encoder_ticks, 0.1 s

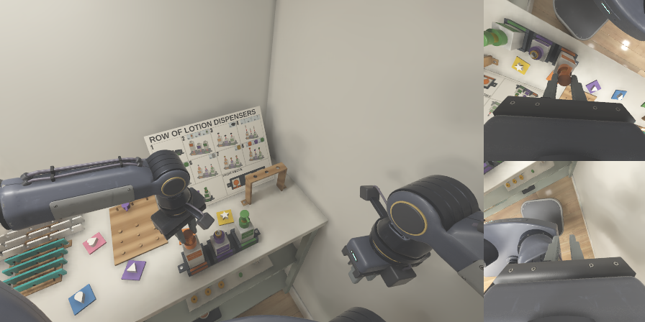R joints -14 -37 -3 132 -21 89 14, 169 -270 240, 0 0 -100, 0 -100 0, 20. L joints 19 35 66 113 -47 76 -74, 354 73 171, 0 0 -100, -61 79 0, 25. Torso joints 529. Base. Camera 52 -15 697, 71 -13 -69, -17 -98 0
1884,1632,2017,3547,1806,3065,2203,20,2261,2444,2795,3331,1517,2915,1211,25,529,0,0,2048

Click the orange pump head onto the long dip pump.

1884,1632,2017,3548,1806,3064,2203,20,2259,2449,2789,3334,1512,2910,1214,37,529,0,0,2048
